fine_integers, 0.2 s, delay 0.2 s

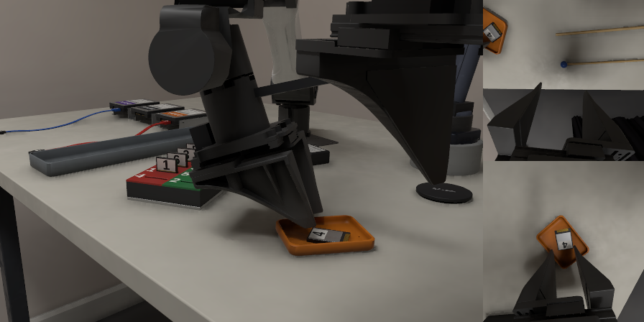R 348 91 31, -20 26 -94, 78 63 1, 37. L 397 297 125, -1 -2 -100, 3 100 -2, 75. Camera 637 419 202, -51 -81 -27, -85 53 0
34824,9074,3144,-12180,-25565,-2187,3666,39676,29651,12467,-422,-31319,329,7500

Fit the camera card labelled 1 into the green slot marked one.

36388,4312,6945,-7752,-28393,-2686,3965,39675,29650,12468,-424,-31319,329,7500
